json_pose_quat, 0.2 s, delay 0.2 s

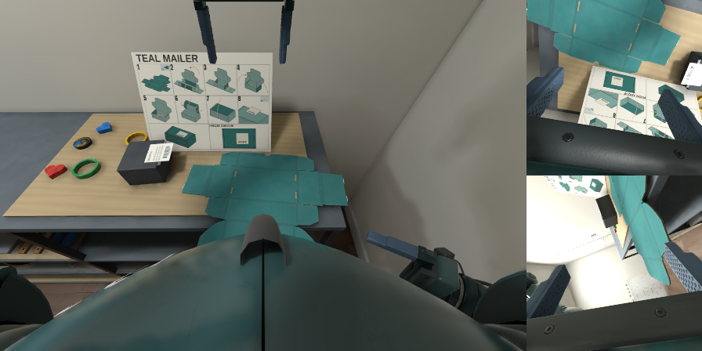R 223 -204 104, 51 85 -17, -17 -9 -98, 110. L 478 27 370, 0 0 -100, 0 100 0, 110. Base. Head 0 52. Camera 105 0 509, 62 0 -79, 0 -100 0
{"right": {"position": [0.223, -0.204, 0.104], "rotation": [0.629, -0.726, 0.238, -0.141], "gripper": 0.110}, "left": {"position": [0.478, 0.027, 0.370], "rotation": [0.000, 0.000, -1.000, 0.000], "gripper": 0.110}, "base": [0.000, 0.000, 0.000], "head": [0.000, 0.906]}

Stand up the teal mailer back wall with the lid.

{"right": {"position": [0.185, -0.184, 0.131], "rotation": [0.685, -0.688, 0.175, -0.165]}}
